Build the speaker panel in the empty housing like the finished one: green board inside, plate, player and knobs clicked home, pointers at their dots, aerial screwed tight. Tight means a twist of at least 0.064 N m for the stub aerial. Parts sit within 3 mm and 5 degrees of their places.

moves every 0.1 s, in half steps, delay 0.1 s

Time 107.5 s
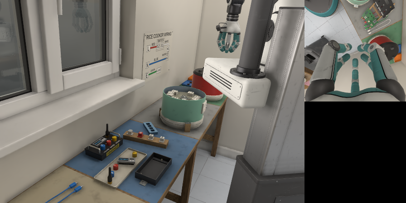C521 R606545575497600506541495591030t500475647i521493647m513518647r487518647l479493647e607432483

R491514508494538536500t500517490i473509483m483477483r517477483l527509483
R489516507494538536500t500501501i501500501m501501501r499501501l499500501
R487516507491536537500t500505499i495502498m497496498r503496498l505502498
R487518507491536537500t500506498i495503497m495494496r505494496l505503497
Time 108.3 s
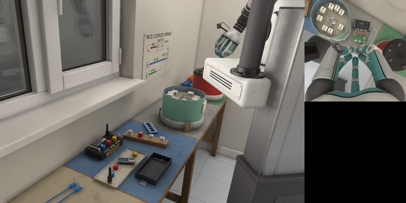C521 R596555581446584509574542552024t500479647i519494646m512516646r488516646l481494646e616440494

R473528515493522525500
R479524511496510515500
R486514504
R494504501
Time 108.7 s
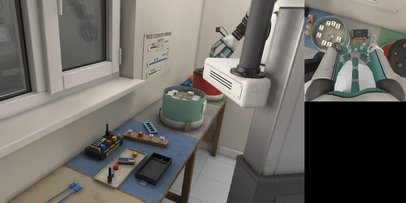C521 R592559583439579510573551545025t500479647i520494647m512517647r488517647l480494647e617445499

hold
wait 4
R501496496
hold
R502498497
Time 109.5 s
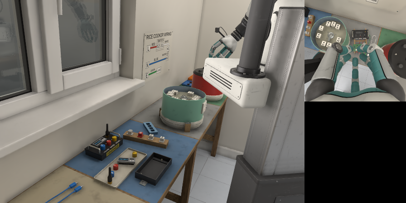C521 R592559583439579510573551545025t500479647i520494647m512517647r488517647l480494647e617444499

hold
R501498498
B500498500
B502489500
B506474500
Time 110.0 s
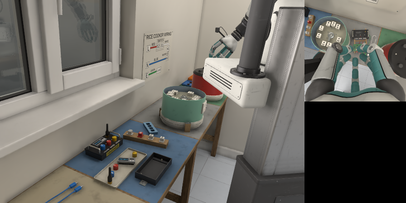C521 R593559583439579510573551545025t500479647i520494647m512517647r488517647l480494647e618444500

B509461500
B510455500
B509459500
B507471500
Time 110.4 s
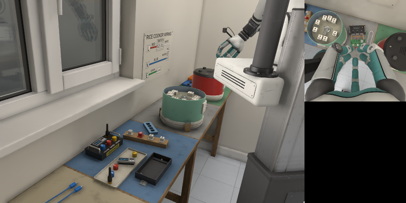C521 R609559590439579510573551545025t500479647i520494647m512517647r488517647l480494647e635445507

B503488500
hold
hold
hold
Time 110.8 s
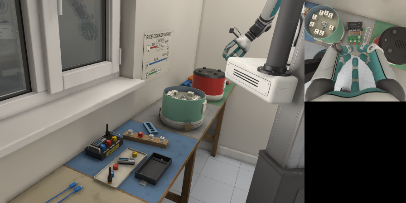C521 R613559592439579510573551545025t500479647i520494647m512517647r488517647l480494647e638444508

hold
hold
hold
hold
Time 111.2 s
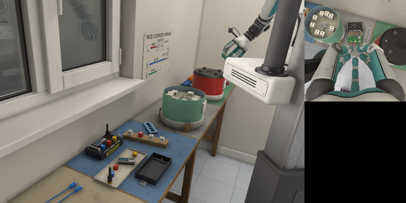C521 R613559592439579510573551545025t500479647i520494647m512517647r488517647l480494647e638444508

hold
R500502497
R501514498e499516502
R501530498e500534500
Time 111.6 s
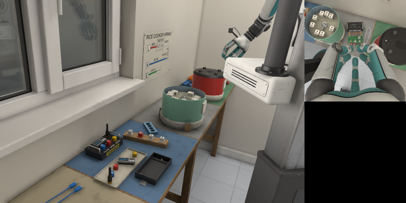C521 R613559592439579510573551545025t500479647i520494647m512517647r488517647l480494647e638446508

R501542498e500546500
R501550498e500548503
R500550497e501548506
R500544497e500544503
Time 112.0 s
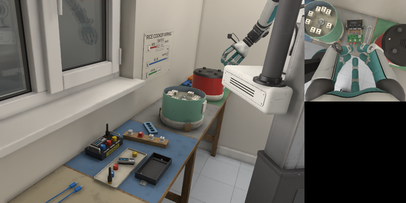C521 R613570592439579510573551545025t500479647i520494647m512517647r488517647l480494647e638456509

R501538498e500542500
R501538498e500542500
R501540498e500542500
R500536497e500540500
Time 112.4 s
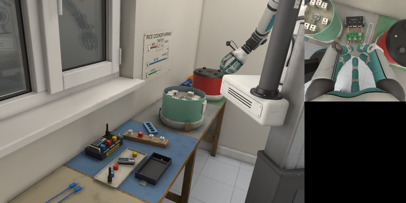C521 R613579592439579510573551545025t500479647i520494647m512517647r488517647l480494647e638465509

R500526497e499536494
hold
hold
hold
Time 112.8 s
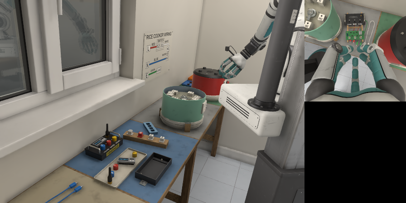C521 R613584592439579510573551545025t500479647i520494647m512517647r488517647l480494647e638469508

hold
hold
R492506501500498500500t500502500i498500500m499498500r501498500l502500500
R478514503500494497500t500503499i496501498m498496498r502496498l504501498
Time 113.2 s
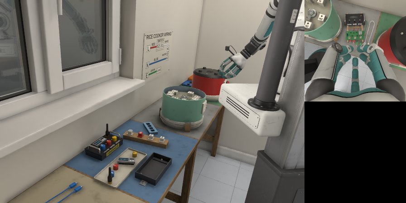C521 R613584592439579510573551546025t500479647i520494647m512517647r488516647l480494647e638470508

R458528505499486492500t500513493i482506490m489485490r511485490l518506490
R441540507498478483500t500502500i498500500m499499500r501499500l502500500
R434546509500472474500t500506497i491503495m494493495r506493495l509503495
R437546509503468467500t500495503i506498504m504505504r496505504l494498504
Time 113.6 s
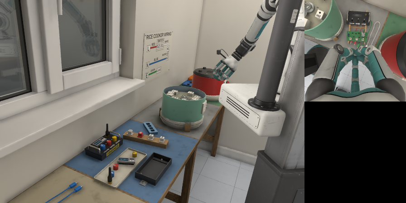C521 R600594594451587499570540559008t500486644i510496643m507509643r493509643l490496643e630475514

R444542507507468465500t500499500i500500501m500500501r500500501l500500501
R451540504509468463500t500502500i497501499m498497499r502497499l503501499
R458540502511468463500t500499502i504499502m502503502r498503502l496499502
R459544503513468464500m503504502
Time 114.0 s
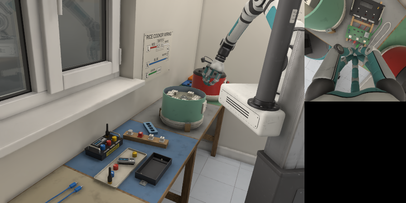C521 R590604595478597497561517577013t500484646i513495645m508511645r492511645l487495645e618479517

R462552503513468464500r497504502
R465560503513470467500t500499500
R470566502507478478500
R479566501503488487500
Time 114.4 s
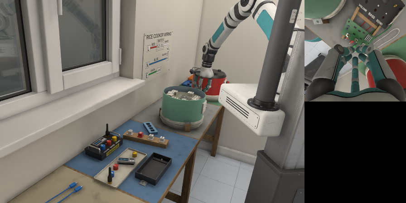C521 R583616596497600501548501588018t500483647i517494647m510514646r490514647l483494647e607487521

R492550501499494494500
R498528499498498499500
R502512497
hold
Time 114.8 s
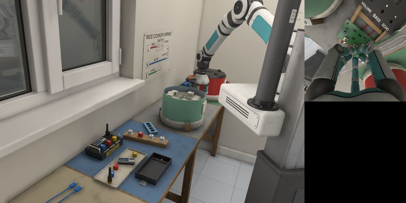C521 R582624596500600500546500589019t500483647i517494647m510514646r490514647l483494647e604493524

hold
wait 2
R500510500t500502500i498501500m499499500r501499500l502501500
R502524501t500502499i497501498m498498498r502497498l503501498
R502538501t500509495i488504493m493490493r508490493l512504493
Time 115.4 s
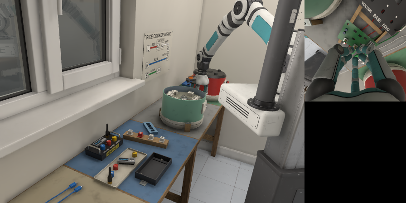C521 R582627596500600500546500589016t500484646i515495646m510513646r490513646l485495646e604495524

R503546500t500501500i498501500m499498500r501499500l502501500
R501540498t500505498i493502497m496494497r504494497l507502497
R501526498t500499501i500500501m500501501r499500501l500500501
R501512498t500498502i503499502m502502502r498502502l497499502
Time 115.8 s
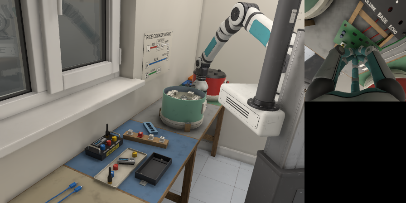C521 R582635597500600500546500589007t500488645i511497644m507509644r493509644l490497644e603500527

R502504497t500500501i499500500m500501501r500501501l500500501
Rt500508495i489504493m494492494r506493494l509503494
Rt500516490i478507485m487482485r512484487l519506487
Rt500517488i476508481m486480482r513482483l522507483
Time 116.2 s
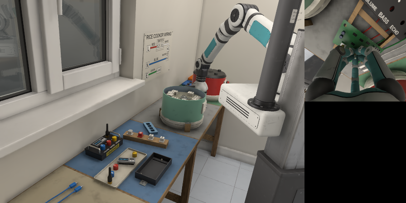C521 R582635597500600500546500589004t500490644i510497644m506509644r495507643l492497643e603501527

Rt500514490r512483485
Rl520508484
hold
Rl520509484
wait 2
R502488497
R502474497m486480482r513484485l519510485
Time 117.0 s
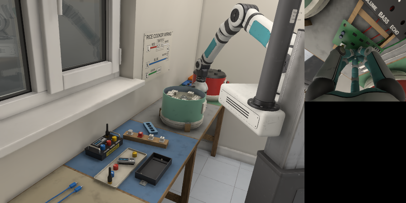C521 R582635597500600501546500589003t500490644i510497644m506509644r495507642l493497642e603500527

R501454498
R501446498
R501460498
Rt500513491m487479481l518507486
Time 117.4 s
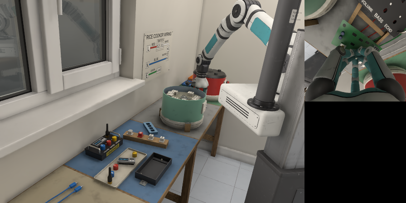C521 R582626597500600500546500589003t500491643i510497644m506509644r495507642l493498642e604494524

hold
hold
R503480500
R503458500
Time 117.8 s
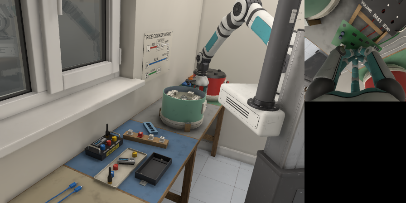C521 R582626596500600500546500589003t500491643i510497644m506509644r495507642l493498642e604493524

R501426498
R502400497
R501382496
R497380488t500513492m487478481l517507487
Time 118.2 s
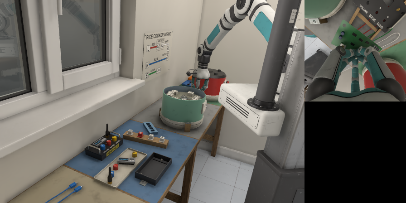C521 R582608596500600500546500589003t500491643i510497644m506509644r495507642l493498642e606482517

R484392459
R471412426498502499500
R464438403498506499500
R460458392500508500500
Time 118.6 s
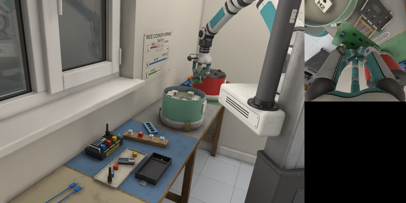C521 R577587585500600500547500588003t500491644i510497644m506509644r495507642l493498642e607467502

R458474388499506502500i476509481m487477480
R457482387499506502500
R455490386499506502500
R456496384498506499500
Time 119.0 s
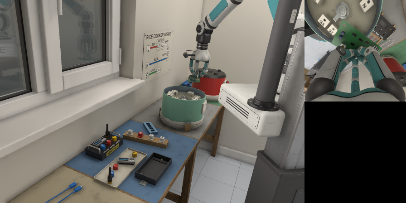C521 R567582561500600501551499586003t500491644i510497644m506509644r495507642l493498642e606457487

R456500384498508499500
R456504384499508502500
R456508384499506502500
R457510387499506502500
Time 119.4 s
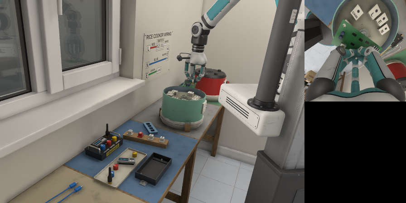C521 R558583536500600501556499583003t500491644i510498644m506509644r496507642l493498642e606452474

R457512387499506502500t501512492i476508480m488476479r513484485l516508488
R457516387499506502500
R457520387499506502500
R457522387497508500500
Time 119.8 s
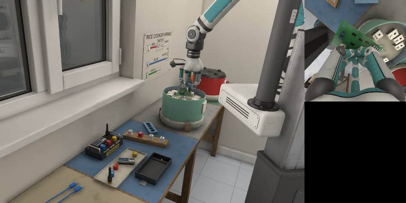C521 R547587508500600501560499580003t500491644i510497644m506509644r496507642l493498642e604451466

R457524387499508502500
R456528388499506502500
R456532388499506502500
R457534390499506502500
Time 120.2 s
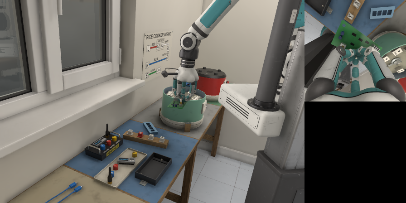C521 R537593483500600501564499577003t500491644i510497644m506509644r496507642l493498642e597452460

R457538393499506502500
R457542393497506500500
R458546395497506500500
R458552398499506502500
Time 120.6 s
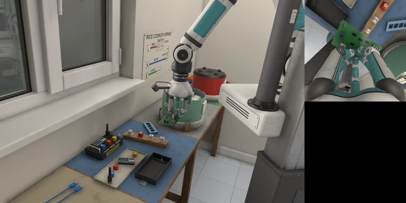C521 R529601462501600500567499574003t500491644i510497644m506509644r496507642l493498642e586456453

R460560399502506501500t501512492i475509479m488475478l515507489
R463566405506506502500
R468570418509506502500
R474570433510504503500
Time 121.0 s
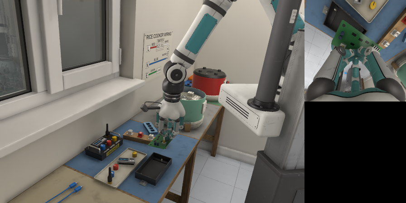C521 R521615441500600504571497571003t500491644i510497644m506509644r496507642l493498642e571466442

R482564455508502503500
R491556475506500502500
R497538490
R500522497
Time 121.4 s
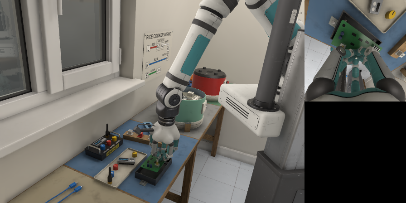C521 R517628433500599510572493570003t500491644i510497644m506509644r496507642l493498642e563475435

R500510500
hold
Rt501512493m488474477r512484486l514507490
Rt501512492
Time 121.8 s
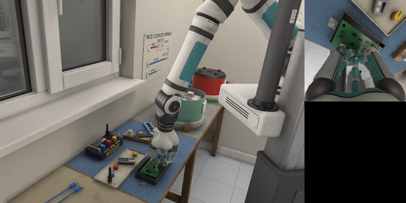C521 R517631432499599510572493570003t500491644i510497644m506509644r496507642l493498642e562477435

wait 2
Rt501512492i474510478m488474476
hold
R502498504
Rt501512492
Rt501512492r511484485
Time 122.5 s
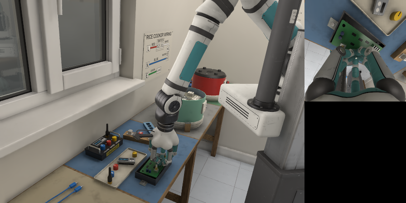C521 R517631433499599510572494570003t500490644i510497644m506509644r496507643l493498642e562476436

Rt501512493
Rt501512493l514507491
Rt501512493
R499498502498504503500t501512492
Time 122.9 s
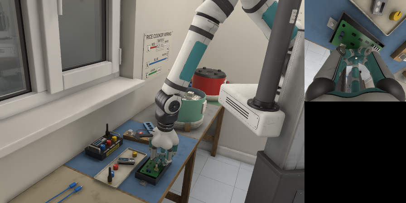C521 R517630433499600510572494570003t500491644i510497644m506509644r496507643l493498642e562476436

R495498503496506505500t501511492i474510477
R498502503t501511492
R500508500t501511492
R502510501t501511493i474510478r511484486l513507491
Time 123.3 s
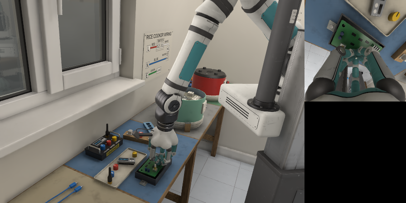C521 R516632433498600508573496568003t500490644i510497644m506509644r496507643l493498642e561477436

R502508501t502511493m487473475
R502508501t502511493
R502510501t502511492
R502510501t502511493i474510477
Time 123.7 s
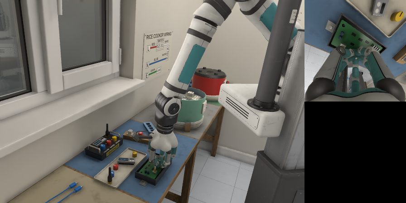C521 R516634433498600508573496568003t500490644i510497644m506509644r496507643l493498642e560479436

R502508501t502511493
R502508501t502511493
R502508501t502511493
Rt502511493
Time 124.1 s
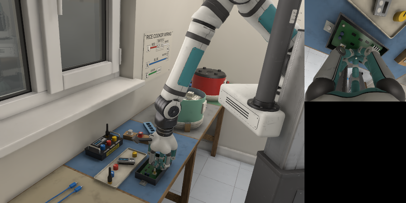C521 R516636433498600508573496568003t500490644i510497644m506509644r496507643l493498642e558480436

R503500500t502511493l512507492
R502498501t502511493r510483486
R502498501t502511493
Rt502511493
Rt502511493
Rt502511493
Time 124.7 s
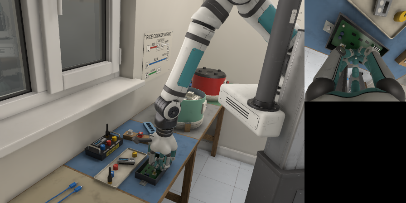C521 R516636433498600508573496568003t500490644i510497644m506509644r496507643l493498642e558480436

Rt502511493i474511476m487473474
R502498501500502500500t501506496i484507488m492484487r506490492l507504495
Rt500501500i498501499m499498499r501499499l501500500
Rt500501500i499500500m499500500r501500500
Rt500501500i499500500m500501501r501500500l501500500
R503494500t500501499
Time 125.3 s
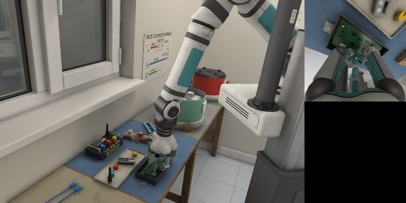C521 R516636433498600508574496567005t500489645i512497645m507509645r495508644l492498643e558480436

R503484500
R499462502t500498499i500500498m501501499r499500499l499500499
R495436506496498499500t500494499i504499498m504504499r497503499l495499499
R490422513491496498500t500487501i510496499m508510500r492510501l486496501
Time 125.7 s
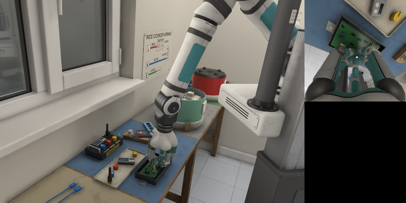C521 R515628433498600507574497568008t500487644i513496644m508511644r495509643l491497643e563475437

R484424520490496497500t500485502i513495501m509512502r491513503l483495503
R482438519490496497500t500486502i514495502m509512502r490513503l483494503
R489456511492496497500t500488501i513496502m508510501r491512502l486495502
R496474505t500489501i512496501m507510501r492511501l488496501
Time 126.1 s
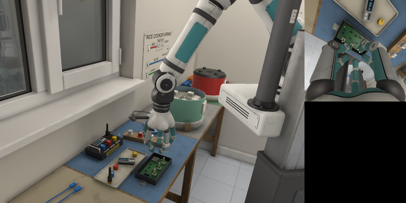C521 R512614437500600500571500570047t500467646i530490646m519526646r482525646l470490646e569468443

Rt500489501i512496501m507510501r492510501l489496501
Rt500489501i511496501m507510501r492510501l489496501
Rt500489500i511496500m507510500r492510500l489496500
Rt500489500i511496500m507510500r493510500l488496500
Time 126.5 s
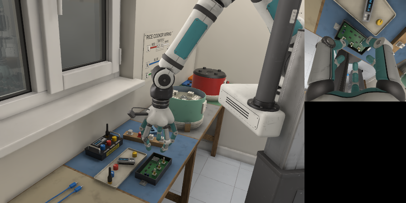C521 R512614437500600500571500570073t500455647i542486647m526536647r474536647l458486647e570467443

Rt500490500i509497500m506509500r493509500l490497500
Rt500490501i514496501m506508501r494509501l487496501
Rt500483502i523493501m510514502r490514502l477493501
Rt500477502i542487495m516522501r484522501l458486495
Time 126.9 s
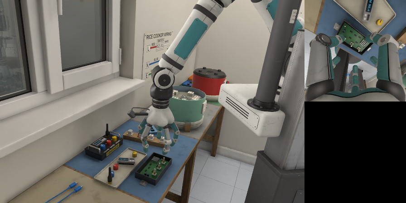C521 R512614437500600500571500570103t500440648i559481648m535548648r465548648l441481648e570467443

Rt500474500i545485488m517524499r482524499l450484485
Rt500479497i535489486m512517497r487517497l465489486
Rl482494489
Ri510497492r498503499l491497492
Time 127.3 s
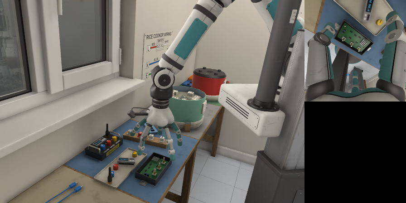C521 R512614437500600500571500570158t500412647i605466636m552571647r448571647l394466635e570467443

Ri508497493l493498494
Rt500499500
R503494502t500505500m498497500r502498500
R503480505t500509500m496495500r504495500
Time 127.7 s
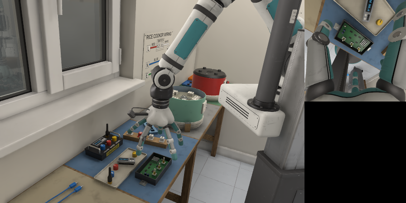C521 R512613437500600500571500570158t500413647i613463629m551570647r449571647l387464629e570467443

R505460517499502502500t500511500m495493500r505493500
R512440543499504504500t500510500m494492500r506492500
R520428569501506508500t500508500m494492500r506492500
R525430588501512521500t500506500m494491500r506491500
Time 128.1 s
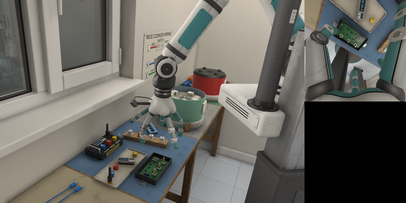C521 R514602445496600500573503568136t500425647i613463629m545562647r455562647l387464629e580460447

R528438601502516532500t500505500m494491500r506491500
R531446606506518538500t500505500m497496500r506492500
R530454608509520540500t500506500m497496500r502497500
R529460609513520538500t500501500m499499500
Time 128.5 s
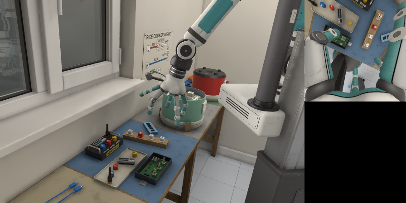C521 R519590468470595505578522558118t500432647i613463629m539554647r461553647l387464629e600450454

R530462610516520535500t500503501i498501502m495493500r504495500l503500503
R529466609515520530500t500498500i501500500m499499500r501499500l501500500
R529470612514520521500t500502500
R530472618514520514500t500504500i499500500m499498500r501498500
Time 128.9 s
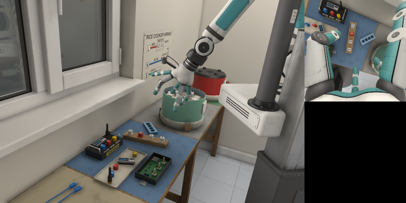C521 R524582491452585520580534549113t500433647i613463629m537551647r463551647l390464631e611448456

R530472623511520509500t500512500i497501503m494492500r506492500l501500500
R530476623509522502500t500500499i501500499m500501500r500500499l496499496
R530480620506522499500t500498500i504499496m502503500r498503500l498499498
R528484606504518498500t500496500i503499497
